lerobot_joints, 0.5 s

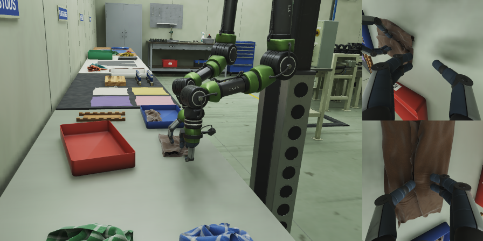R joints -42 -1 78 12 -90 41, 362 15 846, 38 0 -93, 93 -1 38, 30, tips 0 -24 145, 12 23 147, -12 23 147. L joints 11 -11 91 -4 -78 -100, 369 203 874, 0 -59 -81, 0 81 -59, 40, tips 0 29 146, 12 -28 147, -12 -28 147. Torso joints 830. Base. Camera 637 1257 1316, -22 -93 -29, -98 21 4
{"right_j1.pos": -41.9, "right_j2.pos": -1.3, "right_j3.pos": 77.7, "right_j4.pos": 11.9, "right_j5.pos": -89.7, "right_j6.pos": 41.0, "right_grip.pos": 23, "right_thumb_x.pos": 0.0, "right_thumb_y.pos": -23.7, "right_thumb_z.pos": 145.2, "right_index_x.pos": 11.5, "right_index_y.pos": 22.9, "right_index_z.pos": 146.7, "right_middle_x.pos": -11.5, "right_middle_y.pos": 23.0, "right_middle_z.pos": 146.5, "left_j1.pos": 10.9, "left_j2.pos": -11.2, "left_j3.pos": 90.5, "left_j4.pos": -4.1, "left_j5.pos": -78.5, "left_j6.pos": -100.4, "left_grip.pos": 32, "left_thumb_x.pos": 0.0, "left_thumb_y.pos": 29.2, "left_thumb_z.pos": 145.8, "left_index_x.pos": 11.5, "left_index_y.pos": -27.9, "left_index_z.pos": 146.7, "left_middle_x.pos": -11.5, "left_middle_y.pos": -27.9, "left_middle_z.pos": 146.8, "t1.pos": 830.3, "forward.pos": 0.0, "left.pos": 0.0, "turn_left.pos": 0.0}

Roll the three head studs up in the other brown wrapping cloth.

{"right_j1.pos": -43.0, "right_j2.pos": -2.4, "right_j3.pos": 78.6, "right_j4.pos": 12.2, "right_j5.pos": -89.5, "right_j6.pos": 42.0, "right_grip.pos": 28, "right_thumb_x.pos": 0.0, "right_thumb_y.pos": -29.8, "right_thumb_z.pos": 146.4, "right_index_x.pos": 11.5, "right_index_y.pos": 23.4, "right_index_z.pos": 146.7, "right_middle_x.pos": -11.5, "right_middle_y.pos": 23.1, "right_middle_z.pos": 146.5, "left_j1.pos": 10.9, "left_j2.pos": -11.2, "left_j3.pos": 90.5, "left_j4.pos": -4.1, "left_j5.pos": -78.5, "left_j6.pos": -100.4, "left_grip.pos": 32, "left_thumb_x.pos": 0.0, "left_thumb_y.pos": 29.3, "left_thumb_z.pos": 146.0, "left_index_x.pos": 11.5, "left_index_y.pos": -28.4, "left_index_z.pos": 147.0, "left_middle_x.pos": -11.5, "left_middle_y.pos": -28.3, "left_middle_z.pos": 146.9, "t1.pos": 830.1, "forward.pos": 0.1, "left.pos": 0.0, "turn_left.pos": 0.0}
